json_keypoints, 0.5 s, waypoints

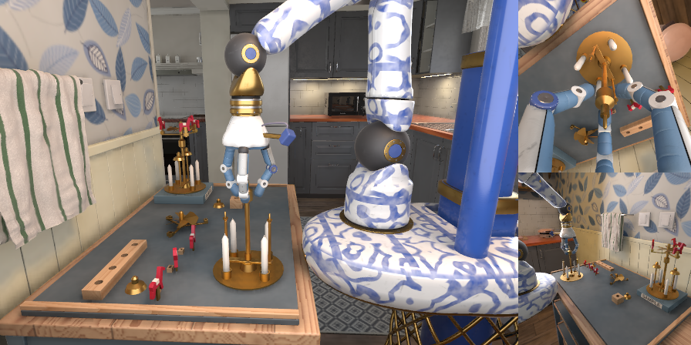R 350 88 1005, 1 0 -100, 91 42 1, 31, tips 0 -24 146, 20 12 146, -20 12 146. Camera 321 668 1191, 1 -97 -25, -100 -1 -1
{"arm": {"points": [348.8, 88.5, 1124.8, 327.1, 77.5, 1004.6, 373.3, 98.9, 1005.1], "thumb": [0.0, -23.7, 146.3], "index": [20.3, 11.9, 146.3], "middle": [-20.1, 11.6, 146.1]}}

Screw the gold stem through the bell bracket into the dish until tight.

{"arm": {"points": [350.1, 88.0, 1124.2, 350.2, 62.7, 1004.1, 351.4, 114.0, 1004.3], "thumb": [0.0, -23.4, 146.3], "index": [19.6, 11.3, 146.3], "middle": [-19.8, 11.0, 146.3]}}
